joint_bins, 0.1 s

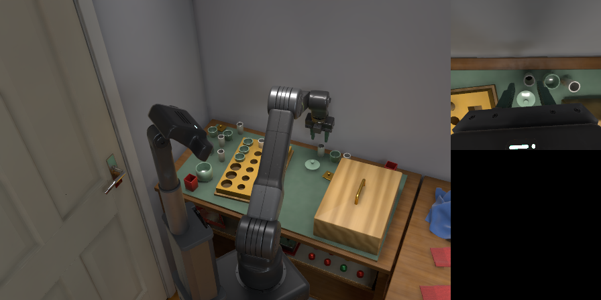R joints -42 62 53 -1 54 6, 625 421 115, 14 10 -99, 60 -80 0, 46. Torso joints 492. Base. Camera -375 -778 1445, 31 68 -66, 87 -49 -9

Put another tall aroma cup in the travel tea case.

129 129 129 128 124 128 107 128 128 128 128
